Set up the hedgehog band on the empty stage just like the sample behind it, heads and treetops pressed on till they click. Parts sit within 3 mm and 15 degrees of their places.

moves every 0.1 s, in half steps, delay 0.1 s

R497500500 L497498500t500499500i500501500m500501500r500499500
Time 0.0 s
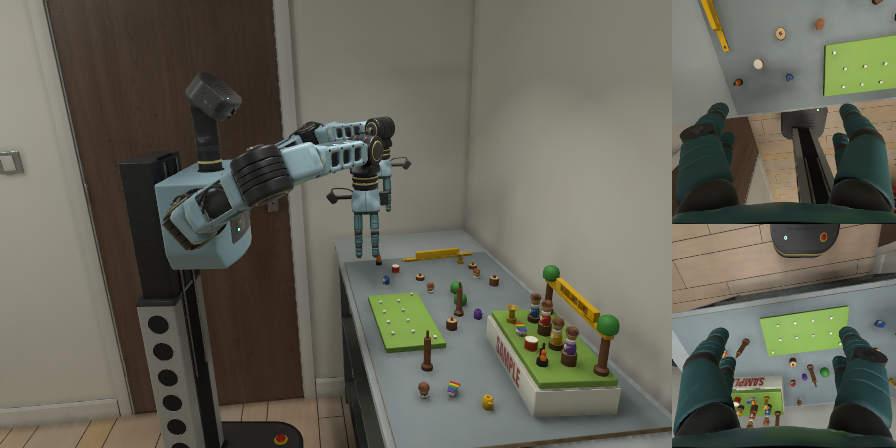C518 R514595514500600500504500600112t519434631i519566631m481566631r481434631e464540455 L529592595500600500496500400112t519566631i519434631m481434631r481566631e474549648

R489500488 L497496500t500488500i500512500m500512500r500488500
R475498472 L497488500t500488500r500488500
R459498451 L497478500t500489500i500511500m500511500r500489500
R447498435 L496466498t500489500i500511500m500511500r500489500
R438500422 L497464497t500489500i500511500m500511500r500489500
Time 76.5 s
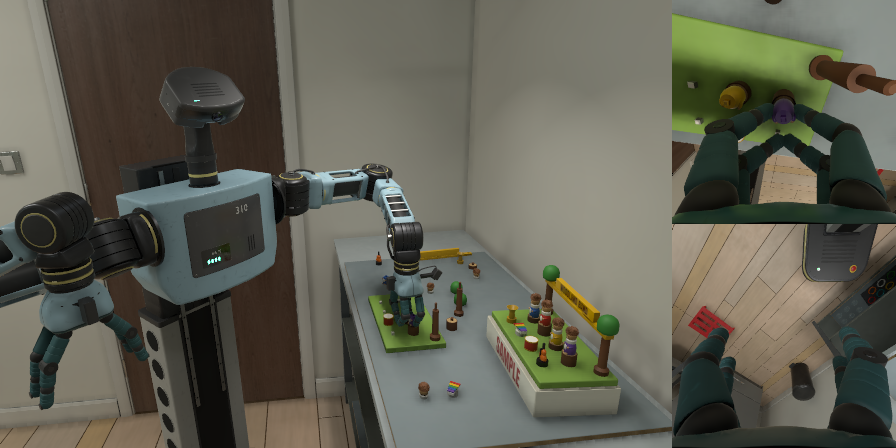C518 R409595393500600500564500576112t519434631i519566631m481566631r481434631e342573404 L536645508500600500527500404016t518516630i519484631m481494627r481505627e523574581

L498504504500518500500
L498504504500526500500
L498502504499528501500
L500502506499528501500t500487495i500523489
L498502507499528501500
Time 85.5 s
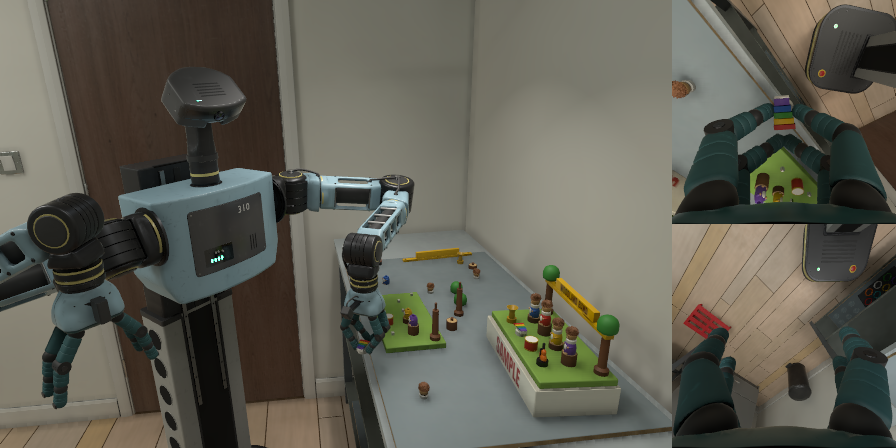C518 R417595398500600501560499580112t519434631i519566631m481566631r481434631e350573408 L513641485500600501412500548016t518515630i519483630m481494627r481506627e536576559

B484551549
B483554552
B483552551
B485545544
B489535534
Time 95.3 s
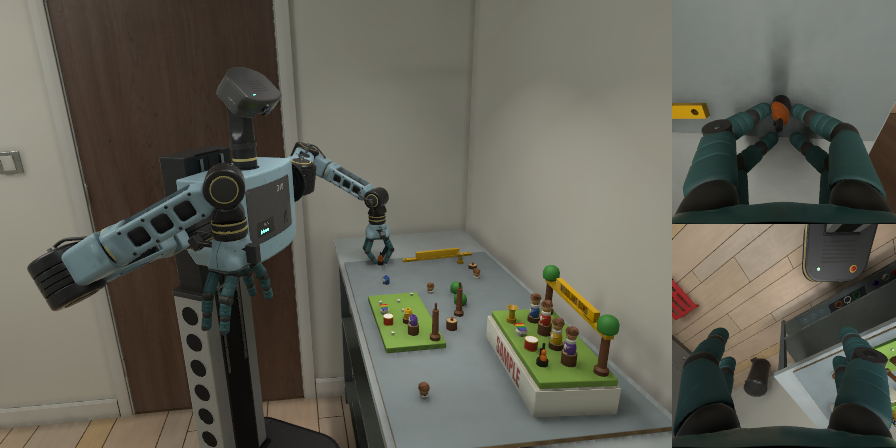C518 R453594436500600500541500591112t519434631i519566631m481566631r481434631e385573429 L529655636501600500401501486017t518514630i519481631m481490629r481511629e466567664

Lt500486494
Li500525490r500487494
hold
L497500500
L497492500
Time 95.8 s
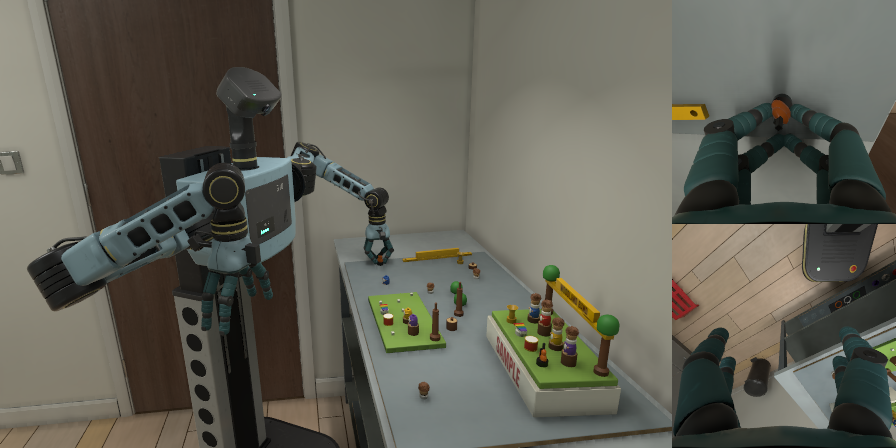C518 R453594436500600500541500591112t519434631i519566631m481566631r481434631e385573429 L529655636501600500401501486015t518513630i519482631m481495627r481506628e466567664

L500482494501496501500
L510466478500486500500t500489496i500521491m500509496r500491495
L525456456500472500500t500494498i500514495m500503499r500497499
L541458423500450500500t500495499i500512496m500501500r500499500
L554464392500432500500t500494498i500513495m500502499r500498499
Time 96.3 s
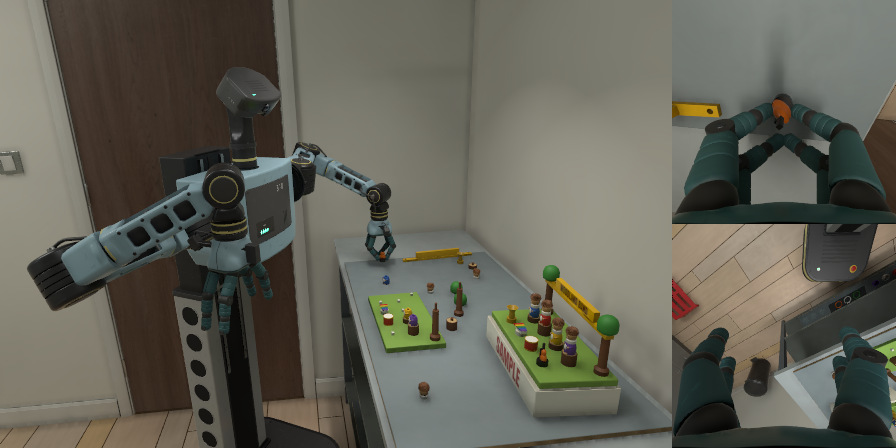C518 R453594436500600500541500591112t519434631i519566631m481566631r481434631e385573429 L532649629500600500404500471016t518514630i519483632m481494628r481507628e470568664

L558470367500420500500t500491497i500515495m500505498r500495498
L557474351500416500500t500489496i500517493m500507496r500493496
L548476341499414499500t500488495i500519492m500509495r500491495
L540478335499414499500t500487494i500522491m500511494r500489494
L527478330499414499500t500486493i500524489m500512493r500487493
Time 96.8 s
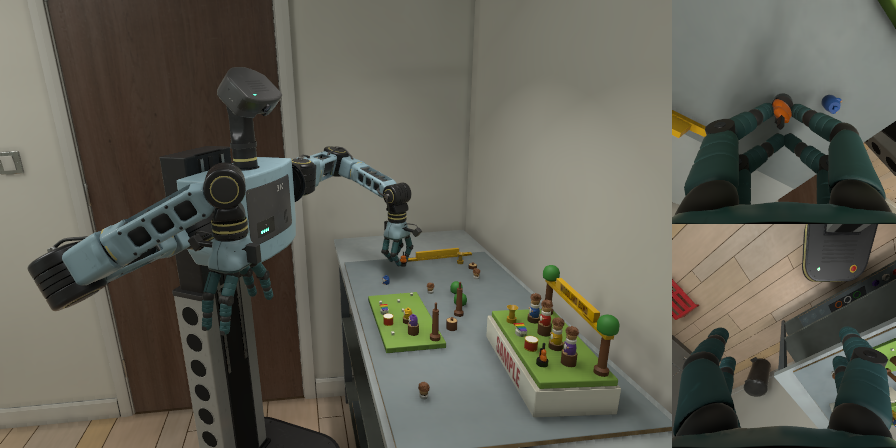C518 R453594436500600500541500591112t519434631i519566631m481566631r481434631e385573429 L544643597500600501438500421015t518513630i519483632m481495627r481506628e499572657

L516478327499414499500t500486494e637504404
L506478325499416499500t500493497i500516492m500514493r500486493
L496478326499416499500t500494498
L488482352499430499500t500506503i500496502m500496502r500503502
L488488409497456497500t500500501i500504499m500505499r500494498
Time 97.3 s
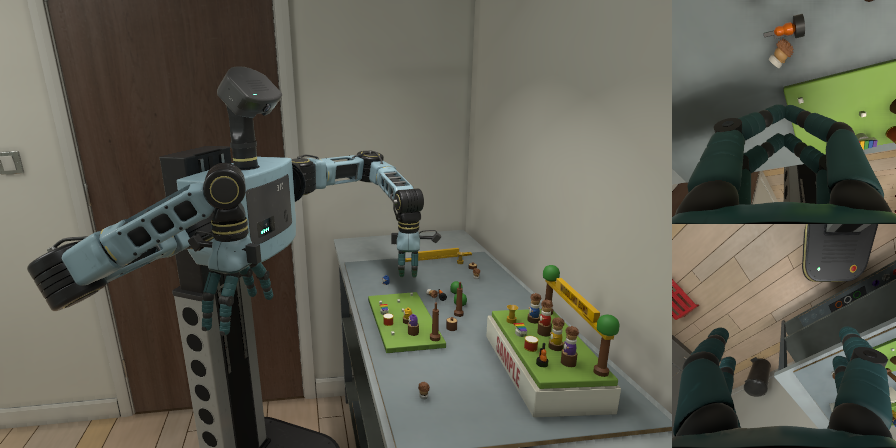C518 R453595436500600500541500591112t519434631i519566631m481566631r481434631e385573429 L545639560499600501495501400000t518507628i519494628m481494628r481506628e526573633

Lt500505503i500496503m500496503r500503502
L496498493i500494503m500495503r500505503
L499500501497500500500m500495502r500505502
hold
hold
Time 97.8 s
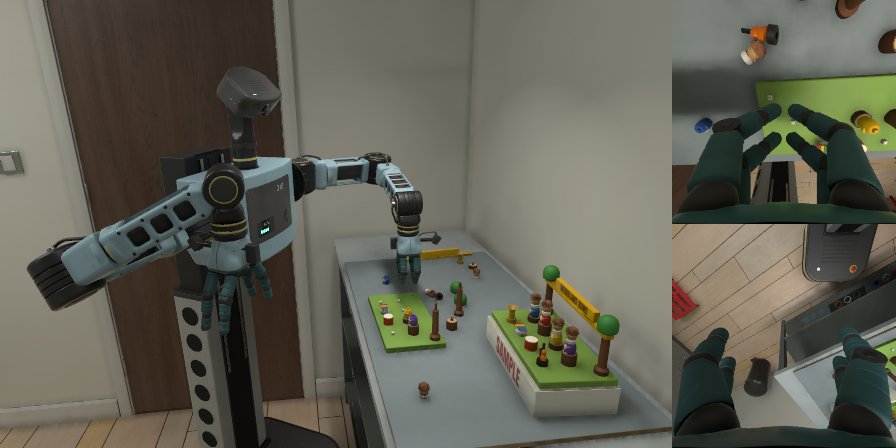C518 R453594436500600500541500591112t519434631i519566631m481566631r481434631e385573429 L544638555500600500503500400007t518512631i519489631m481489631r481511631e528573629

L501492501
L505484506500500503500
L519478518498498507500
L538476530499496514500
L567484550499494523500
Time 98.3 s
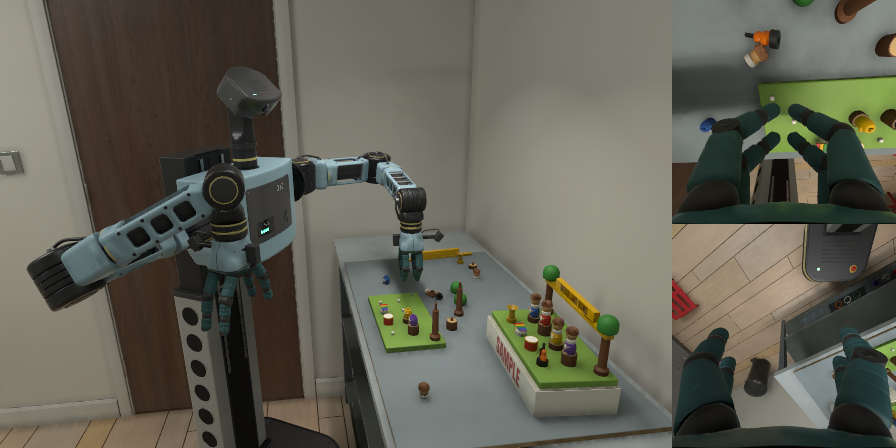C518 R453595436500600500541500591112t519434631i519566631m481566631r481434631e385573429 L547635557496600500504500400008t518512631i519488631m481488631r481512631e527572630

L587492564499494528500
L597500572498494531500
L591504569497494530500
L572504556497494524500
L550504538499496517500
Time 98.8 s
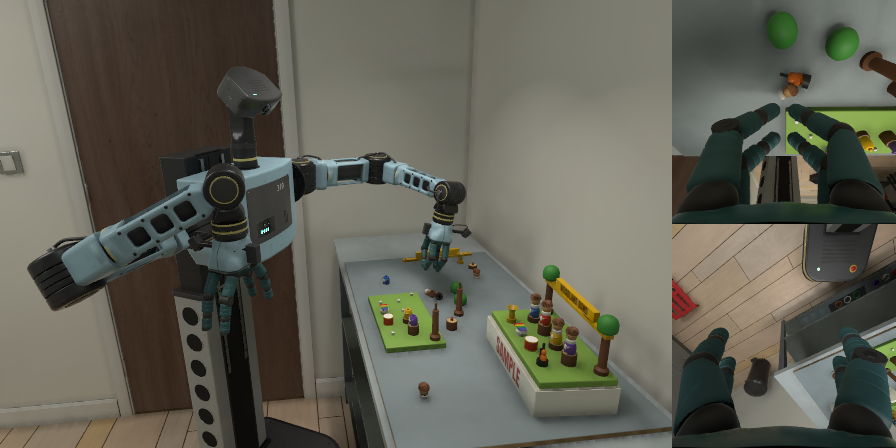C518 R453595436500600500541500591112t519434631i519566631m481566631r481434631e385573429 L566635571474597497509500400008t518512631i519488631m481488631r481512631e528573628

L527502521
hold
hold
hold
hold
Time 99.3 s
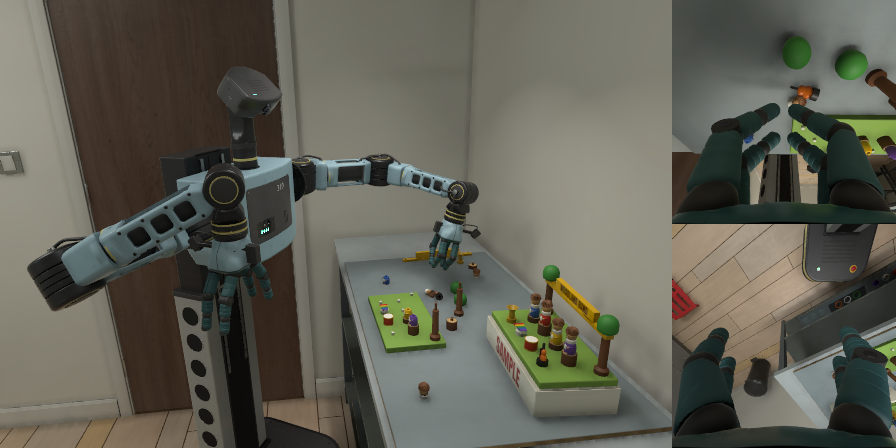C518 R453595436500600500541500591112t519434631i519566631m481566631r481434631e385573429 L570635573471596497510500400008t518512631i519488631m481488631r481512631e529574626

hold
hold
L497498500
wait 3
Lt500497501i500500501m500500501r500500501
Lt500486501i500499504m500500504r500497502
Lt500468496i500497507m500501507r500504507
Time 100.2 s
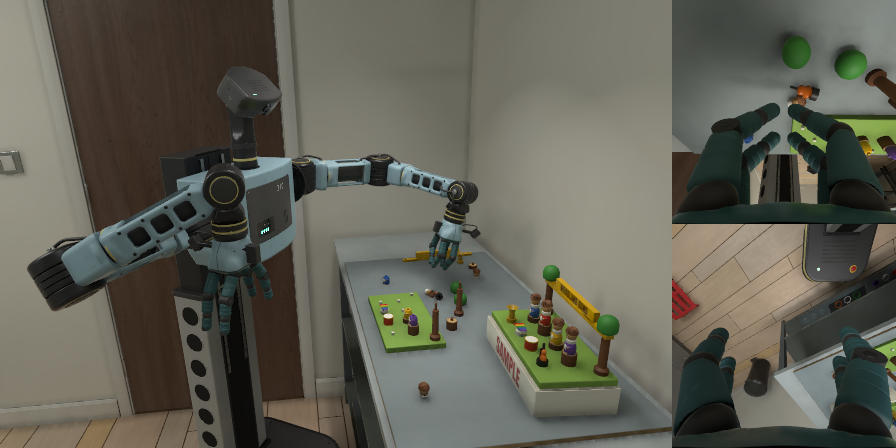C518 R453595436500600500541500591112t519434631i519566631m481566631r481434631e385573429 L569635573471596497510500400006t518510631i519488632m481488632r481512632e529574626

Lt500461489i500502507m500500507r500499507
Lt500468486m500502504
Li500510501m500503501r500497502
Lt501481486m500504500r500500501
Lt500488491i500512499m500503499
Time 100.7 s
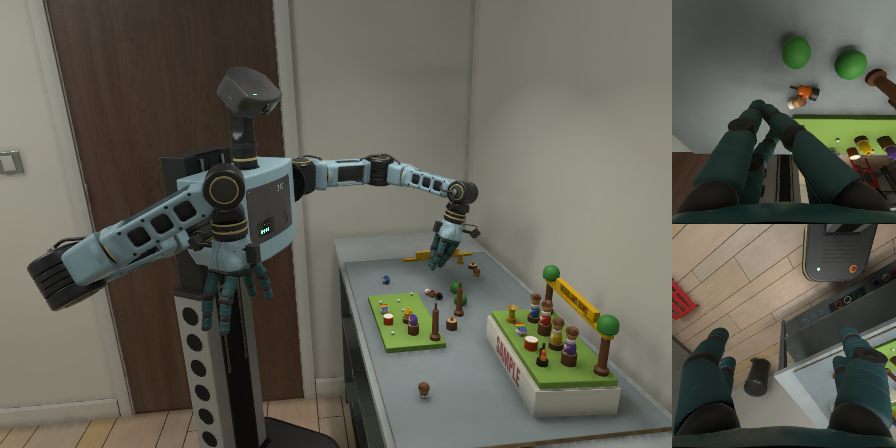C518 R453595436500600500541500591112t519434631i519566631m481566631r481434631e385573429 L569635573471596497510500400000t518482630i519472641m481490639r481511639e529574626

Lt495497496i500520494m500505495r500497496
Lt490506499i500517484m500500485r500499485
Lt487514500i500514470m500496472r500500471
Lt488514501i500508468m500493472r500503471
Lt494508500i500503479r500504479
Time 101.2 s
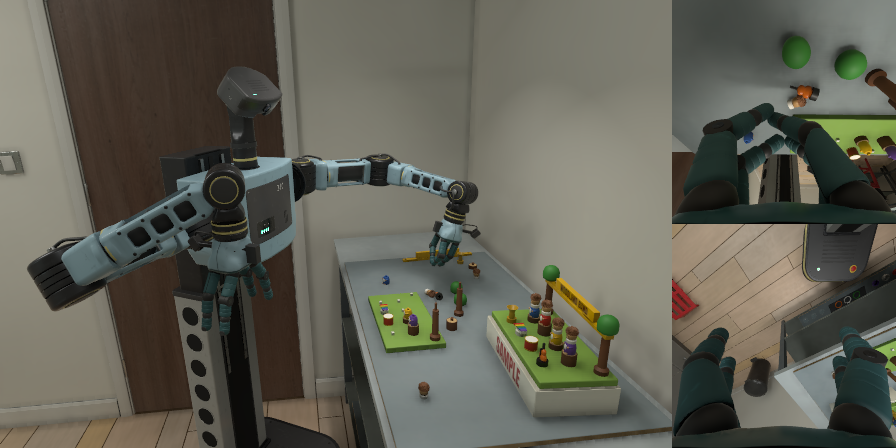C518 R453595436500600500541500591112t519434631i519566631m481566631r481434631e385573429 L569635573471596497510500400000t507493630i519485625m481492621r481509621e529574626

Lt496506501i500499489
Li500499495m500498496
Lt499502501i500500497r500501498
L499512501t499499500i500501498
L499536501
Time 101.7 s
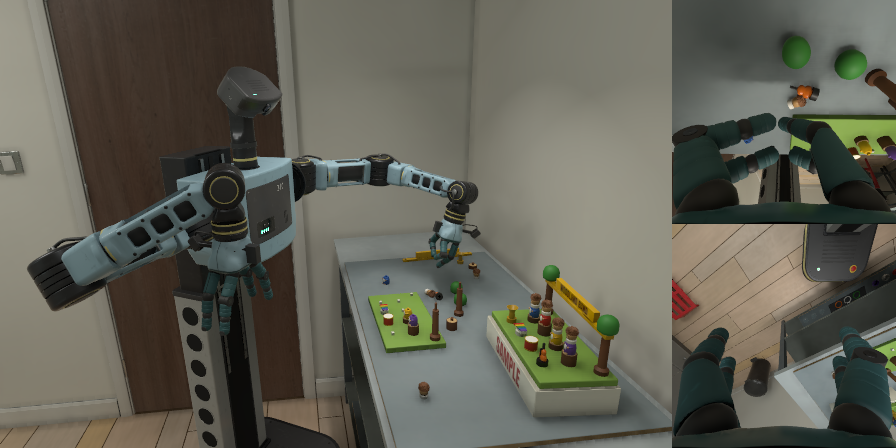C518 R453595436500600500541500591112t519434631i519566631m481566631r481434631e385573429 L569635573471596497510500400000t502501632i519486607m481487606r481513606e529574626

L499556501t499499500i500501499
L499564501
L499558501i500501499
L499548501
L497534503
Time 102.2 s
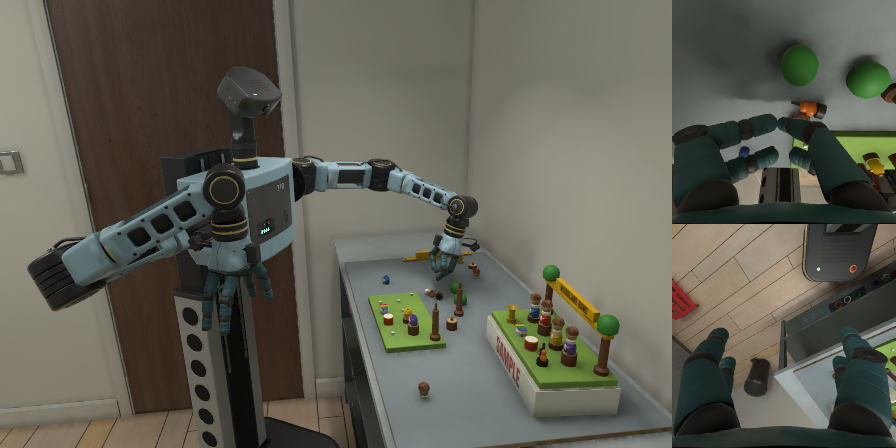C518 R453595436500600500541500591112t519434631i519566631m481566631r481434631e385573429 L569648573470595498510500400000t501500632i519487606m481487606r481513605e530578624

L499518501
hold
hold
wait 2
L499504501
L499508501
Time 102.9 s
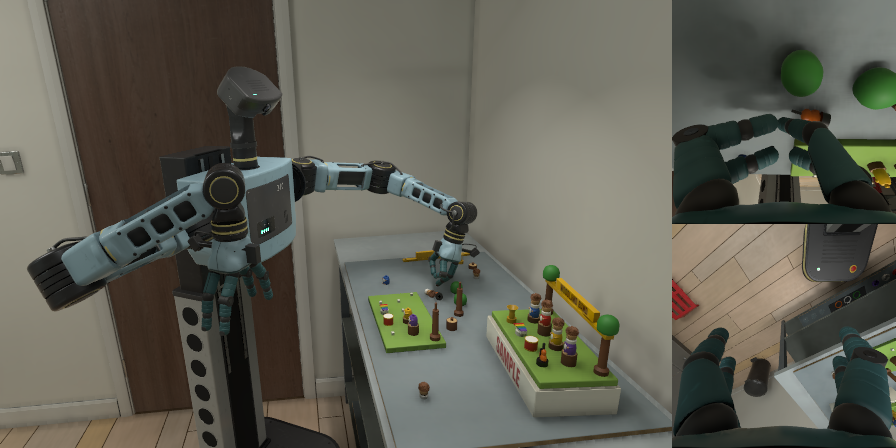C518 R453595436500600500541500591112t519434631i519566631m481566631r481434631e385573429 L570650573471596497510500400000t501500632i519487606m481487606r481513605e530579624

L499512501
L497514500
L497514500
L499514501
L499512501
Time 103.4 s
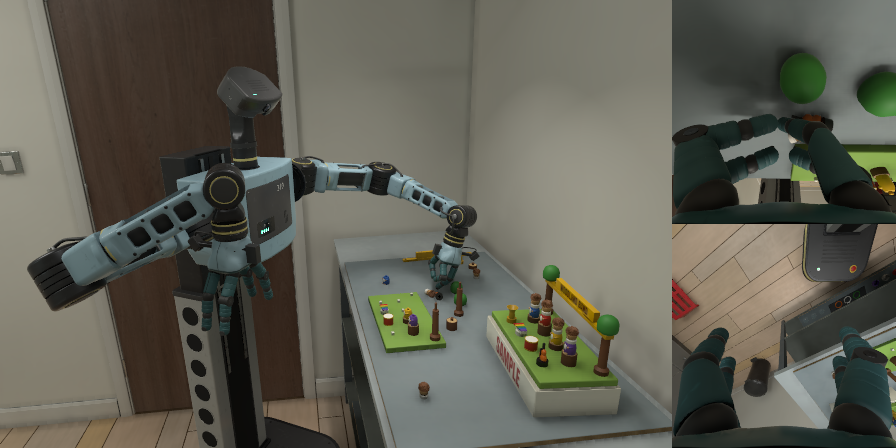C518 R453595436500600500541500591112t519434631i519566631m481566631r481434631e385573429 L569653573471596497510500400000t501500632i519487606m481487606r481513605e530580623

L499512501
L499508501
hold
hold
L498500491
L495500480
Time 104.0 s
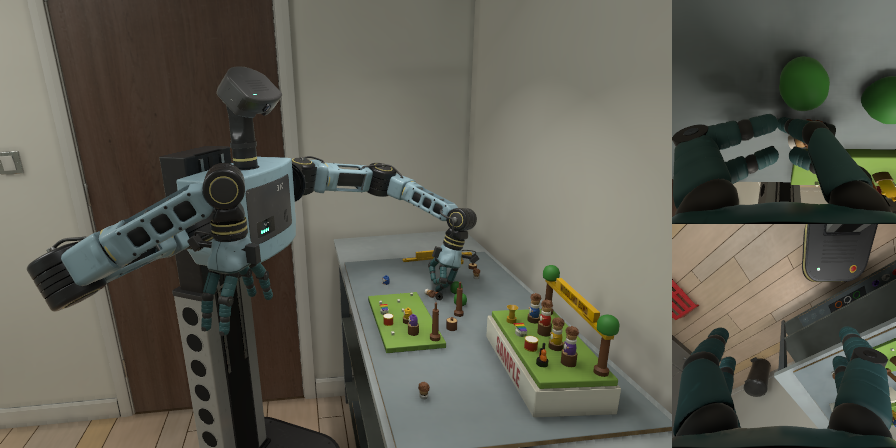C518 R453595436500600500541500591112t519434631i519566631m481566631r481434631e385573429 L569655573471596497510500400000t501500632i519487606m481487606r481513605e530581623

L494500473e508496482
L495500470t500501501
L493500471
L494500473
L493500474t500503501
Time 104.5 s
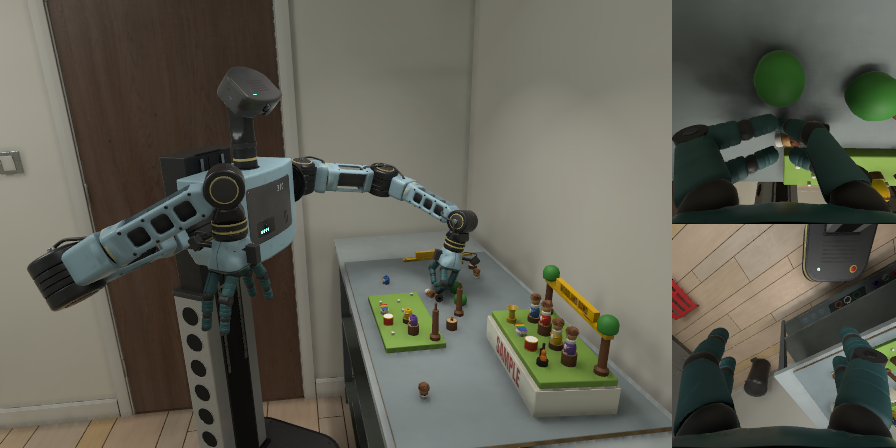C518 R453595436500600500541500591112t519434631i519566631m481566631r481434631e385573429 L568655567471596498510501400000t501497632i519487606m481487606r481513605e532581619

L494500476
L494500478t500504502
L495500480
L497500484t500504502
L496498487
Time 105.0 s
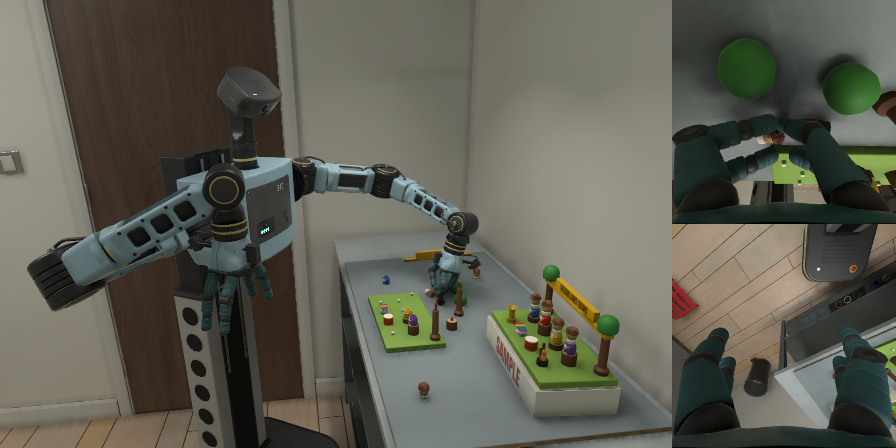C518 R453594436500600500541500591112t519434631i519566631m481566631r481434631e385573429 L568655562471596498510500400000t501498632i519487606m481487606r481513605e533581616

L498486491t500505501
L497470497t500505501
L499442501t500501500
L497418503t500497499
L499404501
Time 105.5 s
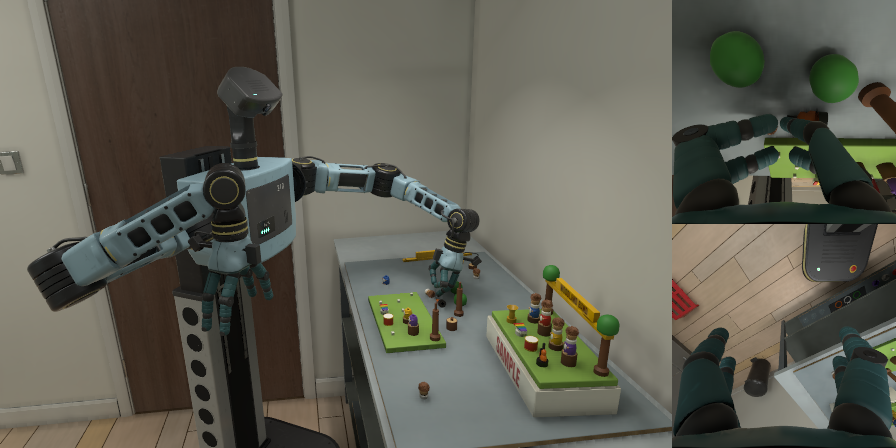C518 R453595436500600500541500591112t519434631i519566631m481566631r481434631e385573429 L567649560471596497510500400000t501503633i519487606m481487606r481513605e533578618

L499402501
L499418501
L499440501
L499466501
L499484501
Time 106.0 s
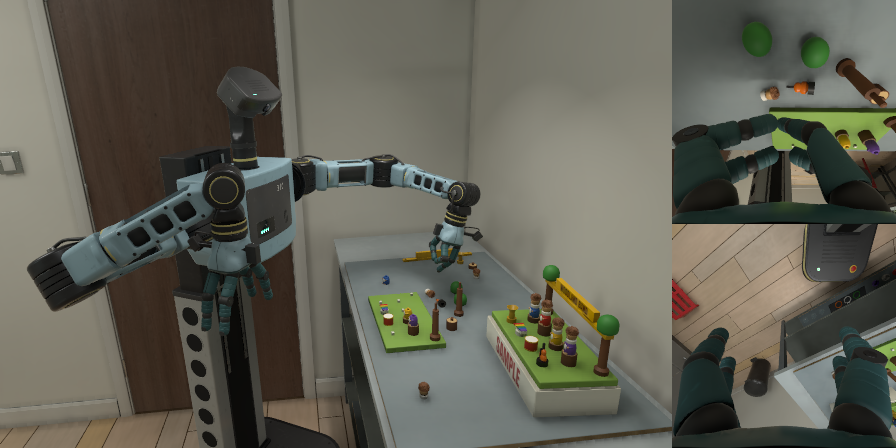C518 R453595436500600500541500591112t519434631i519566631m481566631r481434631e385573429 L567631561471596497510500400000t501500632i519487606m481487606r481513605e532573619

hold
hold
hold
hold
Lt503509503i500495508m500495508r500505508
Lt507526506i500479521m500479521r500521522
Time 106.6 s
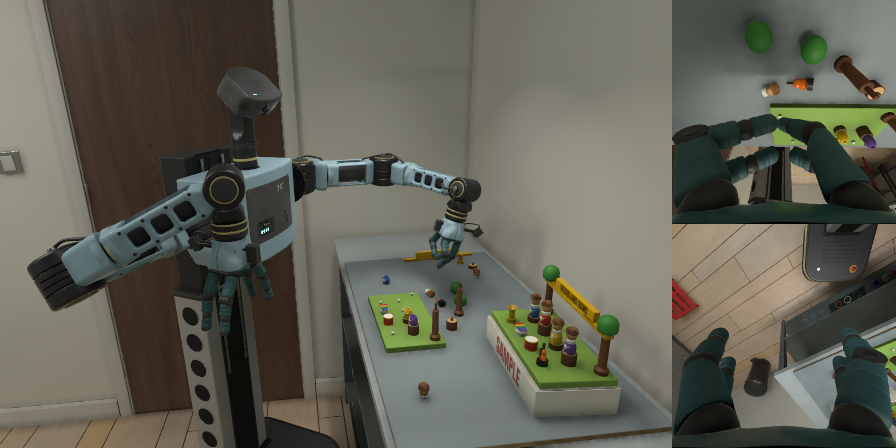C518 R453595436500600500541500591112t519434631i519566631m481566631r481434631e385573429 L567630561471596497510500400000t502502633i519486607m481486607r481514607e532572619

Lt512550503i500460525m500459525r500541525
Lt512549498i500454517m500454517r500546517
Lt509535495m500467506
Lt505521494
Lt503510496i500493499m500493499r500507499
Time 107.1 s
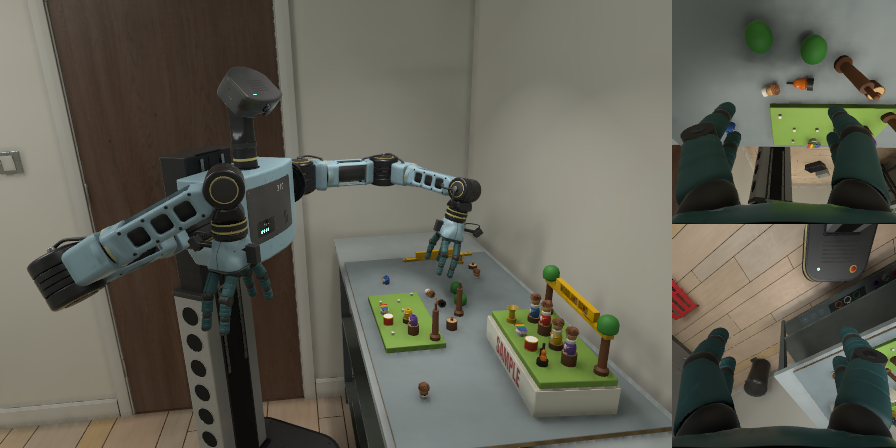C518 R453595436500600500541500591112t519434631i519566631m481566631r481434631e385573429 L567630560471596497510500400109t517561634i519437632m481437632r481563632e532572619

hold
Lt501496499i500505500m500505500r500495500
L499496501t501489500i500512500m500512500r500488500
L499492501t501489499
L499486501t500489499i500509499m500510499r500490499
